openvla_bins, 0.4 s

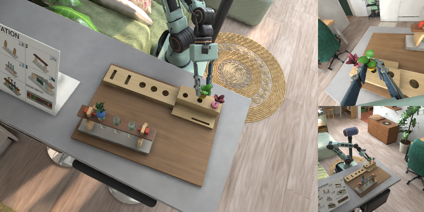R 179 -63 974, 5 96 27, -98 10 -16, 30. Base. Camera 974, 10 -44 -89

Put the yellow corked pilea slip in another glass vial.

118 119 91 126 129 131 50 128 128 128
